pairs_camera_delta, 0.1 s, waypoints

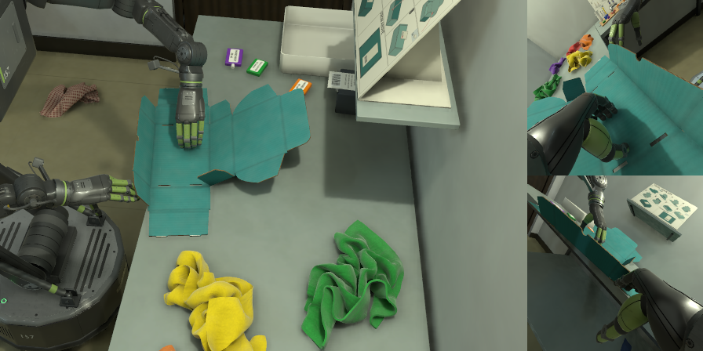R -372 65 1578, 39 48 79, 84 -53 -9, 91, tips 15 -8 124, 21 96 127, 4 101 125, -13 102 122, -27 100 105. L -215 -114 1735, -4 68 74, 2 -74 68, 59, tips 16 -11 124, 21 -86 125, 4 -84 125, -12 -86 122, -27 -88 109. Base. Camera 2028, 4 -67 -74

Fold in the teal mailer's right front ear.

R: position x=+13 y=-8 z=-4 rotation rx=-1.2 ry=-1.3 rz=+3.6 grip=+1 thumb thumb_x=+0 thumb_y=+0 thumb_z=+0 index index_x=+0 index_y=+4 index_z=-2 middle middle_x=+0 middle_y=+0 middle_z=+0 ring ring_x=+0 ring_y=-1 ring_z=+0 little little_x=+0 little_y=+1 little_z=-1 | L: position x=-4 y=+7 z=+12 rotation rx=+0.0 ry=-0.3 rz=+0.5 grip=+1 thumb thumb_x=-1 thumb_y=+0 thumb_z=+0 index index_x=+0 index_y=+0 index_z=+0 middle middle_x=+0 middle_y=+0 middle_z=+1 ring ring_x=+0 ring_y=+0 ring_z=+0 little little_x=+0 little_y=+0 little_z=+0 | base forward=+0 left=+0 turn_left=+0.0
